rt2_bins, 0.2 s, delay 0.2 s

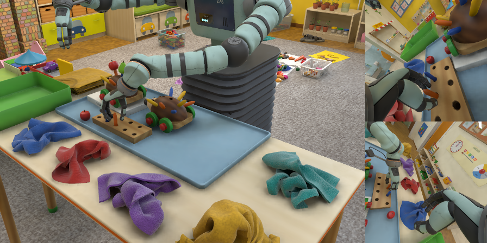R 639 -216 266, -1 0 -100, 77 64 0, 32, tips 13 17 105, 20 61 105, 5 62 106. L 632 -9 58, 0 0 -100, -49 87 0, 26, tips 13 -20 105, 20 -58 105, 5 -59 105. Base. Camera 1284 852 609, -66 -58 -47, -65 76 -1

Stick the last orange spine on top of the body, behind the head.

0 128 128 128 128 128 128 155 128 128 128 128 128 128 128 128 128 128 128 128 128 128 128 207 128 126 128 128 130 128 128 130 128 128 128 128
